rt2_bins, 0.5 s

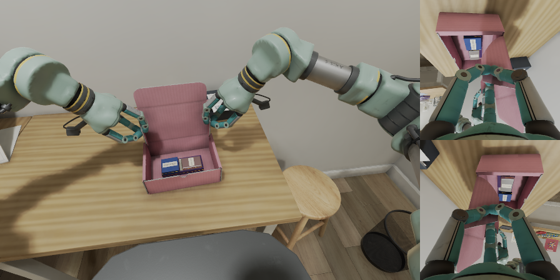R 535 -77 968, 17 51 -84, -88 47 10, 2, tips 0 -8 145, 6 1 145, -10 7 148. L 521 121 967, 25 -49 -84, 80 59 -10, 2, tips 0 7 145, 6 -2 145, -11 -7 148. Base. Head -8 46. Camera 105 -11 1345, 68 -10 -72, -14 -99 0

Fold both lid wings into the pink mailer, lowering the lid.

0 105 126 101 133 97 134 246 128 128 128 128 128 128 128 128 128 105 127 101 129 95 122 248 128 128 128 128 128 128 128 128 128 128 128 128 128 128
